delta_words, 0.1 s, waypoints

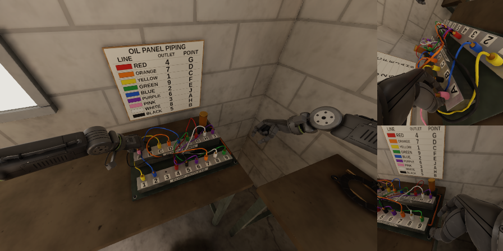R 264 391 360, -57 80 -20, -21 9 97, 16, tips 13 19 104, 13 59 105, 5 36 63, -8 33 56, -18 33 50. L -224 487 370, -18 94 28, -86 -1 -52, 1, tips 8 -32 103, 14 -53 106, 5 -38 52, -8 -36 46, -18 -35 42. Base. Head 0 42. Camera 569, 0 67 74, 100 0 0

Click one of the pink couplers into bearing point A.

R left 4 away 5 tipaway 0 close 1t500500500i500500500m500500499r500500500l501500501 L left 1 up 2 tipaway 0 close 1t509468481i507539477m500500500r500500500l501501501 B500500500 E498501
